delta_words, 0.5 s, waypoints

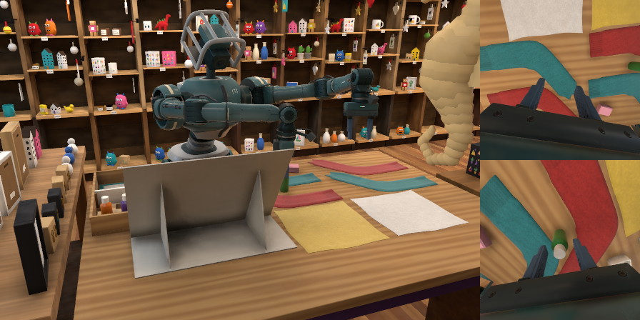R 155 484 1259, 0 100 1, -5 1 -100, 48. L 427 379 1335, -1 99 -17, -100 0 4, 56. Base. Camera 560, 0 33 94, 100 1 0

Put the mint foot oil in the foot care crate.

R down 23 tipaway 0 close 1 B500500500
